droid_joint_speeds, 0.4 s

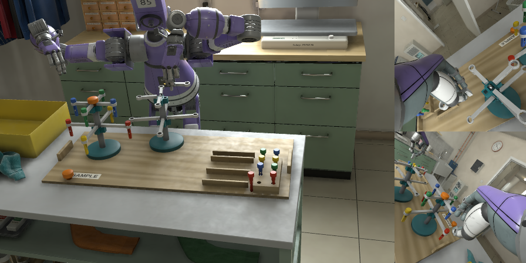R joints 150 110 -77 123 122 -73 -15, 347 -351 304, 31 21 -93, 76 53 37, 22, tips 15 29 124, 24 66 126, 6 65 126, -10 40 66. L joints 151 48 -88 119 91 -88 64, 453 115 281, -8 3 -100, -99 14 8, 6, tips 15 -35 124, 24 -55 125, 5 -55 125, -10 -42 56. Torso joints 381. Base. Camera 2021 410 934, -87 -12 -48, -9 99 -9

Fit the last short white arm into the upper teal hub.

[0.00, 0.00, 0.01, 0.00, 0.00, 0.00, 0.00, 0.77, 0.000, 0.000, 0.000, 0.000, 0.000, 0.000, 0.000, 0.000, 0.000, 0.000, 0.000, 0.000, 0.06, -0.23, -0.12, 0.05, -0.04, -0.08, 0.58, 1.00, 0.000, 0.000, 0.000, 0.000, 0.000, 0.000, 0.000, 0.000, 0.000, 0.000, 0.000, 0.000, -0.001, 0.000, 0.000, 0.000]
